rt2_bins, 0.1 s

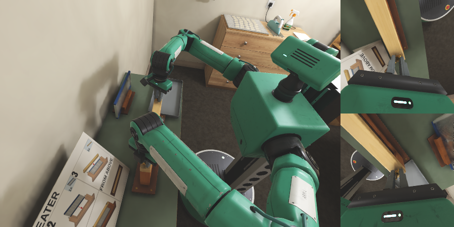R 537 -131 198, 0 0 -100, 81 -59 0, 12. L 572 212 199, 0 0 -100, -81 59 0, 12. Base. Camera 562 495 786, -11 -66 -74, -99 2 12

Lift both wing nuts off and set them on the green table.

0 128 128 128 128 128 167 254 129 128 128 127 129 167 254 128 128 128
